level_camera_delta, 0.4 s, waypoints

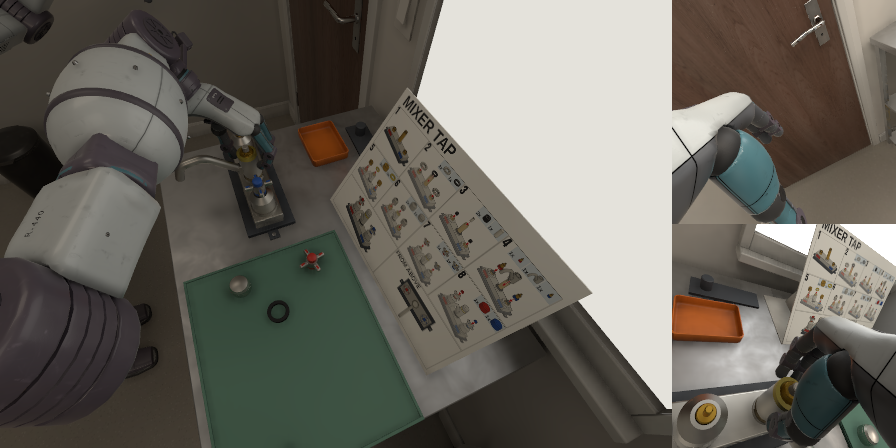R -180 507 482, 0 100 1, 97 0 -25, 47, tips 21 24 153, 34 92 155, 9 92 155. L -435 413 996, 0 100 0, -91 0 -41, 119, tips 22 14 152, 30 -130 154, 6 -130 154. Base. Camera 618, 2 85 52, 100 -2 0

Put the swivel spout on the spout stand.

R500509500500500500501t500500500i500500500m500500500 L500500500 B500500500
